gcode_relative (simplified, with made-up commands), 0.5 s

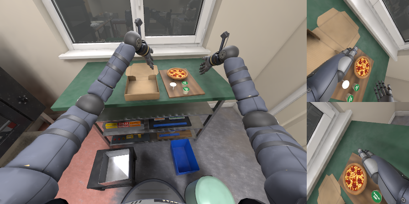R 773 -257 144, 52 77 -37, 54 -63 -55, 30, tips 55 104 75, 27 143 97, 5 154 102, -18 145 97, -40 123 85. L 736 -55 202, 26 -92 -29, -66 -39 65, 29, tips 56 -104 74, 27 -144 96, 4 -153 102, -18 -145 98, -39 -120 89. Base. Head 0 46. Camera 131 0 444, 70 0 -72, 0 -100 0

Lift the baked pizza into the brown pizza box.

T1 G91 G1 X16.8 Y61.7 Z0.8 A0.0 B0.2 C4.4 S29.3
T2 G91 G1 X0.1 Y3.5 Z-0.5 A0.0 B0.0 C0.5 S29.4
M100 (base) 0.0 0.0 -4.4
